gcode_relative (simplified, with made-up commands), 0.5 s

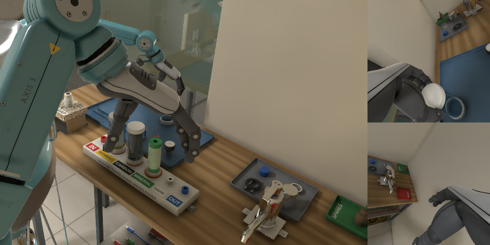R 418 -302 466, 0 0 -100, 100 -1 0, 96, tips 15 -12 123, 21 106 124, 4 106 125. L 469 495 137, 0 -1 -100, -98 17 0, 49, tips 15 -13 125, 24 -77 125, 6 -77 125. Base. Camera 425 -706 771, 8 84 -53, 99 -3 10

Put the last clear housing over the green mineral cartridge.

T2 G91 G1 X-5.2 Y-42.9 Z64.2 A0.0 B0.0 C6.4 S34.3
T2 M100 (thumb) 0.2 -1.1 -0.6
T2 M100 (index) -0.1 1.2 -0.6
T2 M100 (middle) 0.3 1.3 -0.1
